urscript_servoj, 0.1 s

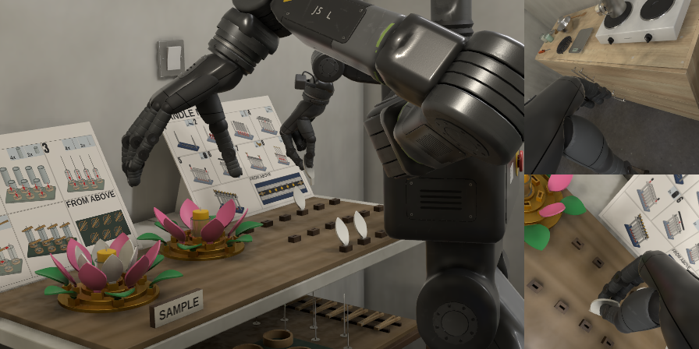R joints 91 90 -82 111 81 -79 32, 372 -458 164, -26 5 -96, 95 -19 -27, 0, tips 15 39 124, 24 52 126, 6 52 125, -10 42 56, -22 42 51. L joints 66 119 -28 137 96 -86 57, 242 423 317, 0 0 -100, -87 -50 0, 96, tips 15 12 123, 21 -106 124, 4 -106 125, -13 -107 122, -28 -104 102. Torso joints 317. Base. Camera -193 1332 504, 34 -92 -19, -94 -34 -3
servoj([1.5946, 1.5716, -1.4331, 1.9319, 1.4188, -1.3820, 0.5626]) # right
rq_move(255) # right
set_thumb([0.015, 0.039, 0.124]) # right
set_index([0.024, 0.052, 0.126]) # right
set_middle([0.006, 0.052, 0.125]) # right
set_ring([-0.010, 0.042, 0.056]) # right
set_little([-0.022, 0.042, 0.051]) # right
servoj([1.1579, 2.0686, -0.4952, 2.3877, 1.6807, -1.5052, 0.9881]) # left
rq_move(0) # left
set_thumb([0.015, 0.012, 0.123]) # left
set_index([0.021, -0.106, 0.124]) # left
set_middle([0.004, -0.106, 0.125]) # left
set_ring([-0.013, -0.107, 0.122]) # left
set_little([-0.028, -0.104, 0.102]) # left
set_torso([0.317])
set_base([0.000, 0.000, 0.0000])

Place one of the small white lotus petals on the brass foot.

servoj([1.6191, 1.4277, -1.4704, 1.8860, 1.4323, -1.3587, 0.5082]) # right
set_thumb([0.016, 0.050, 0.120]) # right
set_index([0.022, 0.046, 0.123]) # right
set_middle([0.006, 0.048, 0.123]) # right
set_ring([-0.011, 0.043, 0.056]) # right
servoj([1.1617, 2.0717, -0.5098, 2.3939, 1.6747, -1.4968, 0.9898]) # left
set_torso([0.320])
set_base([0.000, 0.000, -0.0002])
